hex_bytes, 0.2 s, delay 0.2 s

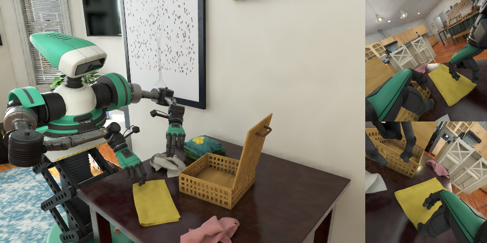R -196 576 1005, 10 99 2, 66 -6 -75, 42, tips 15 18 125, 23 75 125, 7 75 126, -10 41 66, -21 39 60. L -68 499 1075, -13 91 -40, -10 38 92, 32, tips 15 -23 125, 23 -71 125, 7 -70 125, -10 -40 66, -22 -39 60. Camera 1352, -1 32 95, 100 3 0

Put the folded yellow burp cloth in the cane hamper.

7F782B8088197F78AC909800800800800800800800800800800800800800800800800800800800800800A9C800800800800800800800800800800800800800800800
